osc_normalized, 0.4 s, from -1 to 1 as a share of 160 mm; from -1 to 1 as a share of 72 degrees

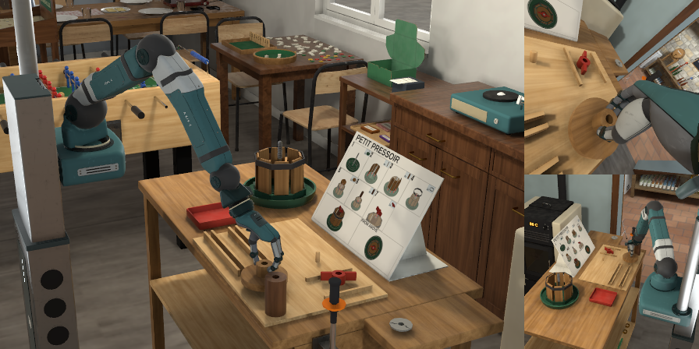R 368 -528 941, -1 -1 -100, 50 -87 0, 34, tips 16 23 124, 21 72 125, 4 71 125. Base. Camera -367 -2143 1882, 38 85 -37, 91 -41 0

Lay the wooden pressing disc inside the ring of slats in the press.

[0.015, 0.019, 0.582, -0.001, -0.001, 0.003, 0.62, -0.004, 0.025, -0.006, -0.002, -0.013, -0.002, 0.005, -0.008, -0.003, 0.000, 0.000, 0.000]
